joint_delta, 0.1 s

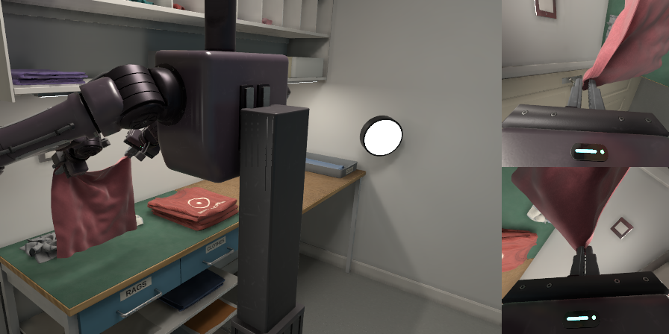R joints 55 44 -72 118 -31 -72 -29, 568 -84 1187, 84 1 -53, 36 72 59, 2. L joints 51 57 -69 123 -26 -66 14, 564 164 1186, 84 3 -54, -53 -2 -84, 10. Torso joints 942. Base. Camera -541 655 1517, 59 -76 -28, -79 -62 3

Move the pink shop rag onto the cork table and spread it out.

R501515496513506504503499 L497492504506491486504496 B486478502
